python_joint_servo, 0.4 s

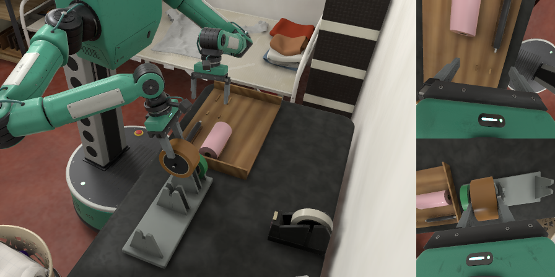R joints 74 70 -64 118 -101 88 37, 554 -362 214, 32 5 -95, 16 -99 0, 51. L joints 49 21 -57 123 -124 105 0, 452 2 110, 14 -25 -96, -98 -18 -10, 110. Torso joints 548. Camera 1030 -1030 992, -36 64 -67, 86 51 3
right.servo_j([1.295, 1.217, -1.116, 2.051, -1.769, 1.529, 0.638])
right.gripper.move(0.051)
left.servo_j([0.860, 0.359, -1.002, 2.148, -2.167, 1.833, 0.005])
left.gripper.move(0.110)
torso.move(0.548)

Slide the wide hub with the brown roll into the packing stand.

right.servo_j([1.282, 1.226, -1.122, 2.046, -1.780, 1.511, 0.628])
right.gripper.move(0.041)
left.servo_j([1.043, 0.259, -1.318, 2.010, -2.112, 1.840, 0.173])
